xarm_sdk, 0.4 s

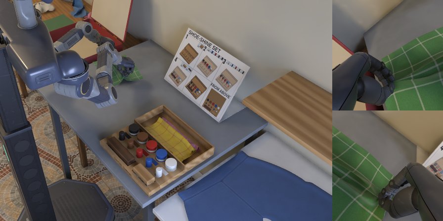R 522 188 39, 2 5 -100, 100 0 2, 0, tips 17 35 124, 23 42 123, 7 45 125, -10 43 56, -22 42 51. L 530 380 36, 2 -6 -100, -100 -3 -2, 0, tips 18 -44 121, 23 -58 125, 7 -55 124, -11 -43 56, -22 -42 51. Base. Camera -294 -1252 1290, 45 59 -67, 82 -58 4
right.set_servo_cartesian([521.8, 188.4, 38.7, 178.6, -3.1, 90.2])
right.set_gripper_position(0)
right.move_thumb(16.7, 35.2, 123.6)
right.move_index(23.3, 42.4, 122.9)
right.move_middle(7.3, 45.3, 124.7)
right.move_ring(-10.1, 43.0, 55.9)
right.move_little(-21.9, 41.7, 50.9)
left.set_servo_cartesian([529.8, 379.5, 36.3, -178.8, -3.6, -88.5])
left.set_gripper_position(0)
left.move_thumb(17.9, -44.2, 121.3)
left.move_index(23.2, -57.7, 124.9)
left.move_middle(6.7, -54.6, 123.7)
left.move_ring(-10.5, -43.0, 56.3)
left.move_little(-22.1, -42.2, 51.4)
base.move(0.0, 0.0, 0.0)

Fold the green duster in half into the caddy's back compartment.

right.set_servo_cartesian([521.9, 188.4, 54.5, 178.6, -3.0, 90.3])
right.move_thumb(16.8, 52.8, 116.5)
right.move_index(20.6, 37.6, 120.8)
right.move_middle(5.4, 37.2, 119.5)
right.move_ring(-10.3, 43.2, 55.9)
right.move_little(-21.4, 41.7, 50.8)
left.set_servo_cartesian([529.8, 379.4, 51.5, -178.9, -3.6, -88.5])
left.move_thumb(16.9, -56.2, 116.2)
left.move_index(22.1, -48.1, 121.8)
left.move_middle(5.6, -48.7, 120.5)
left.move_ring(-10.7, -43.2, 56.1)
left.move_little(-21.7, -42.1, 51.3)
base.move(0.0, 0.1, 0.0)
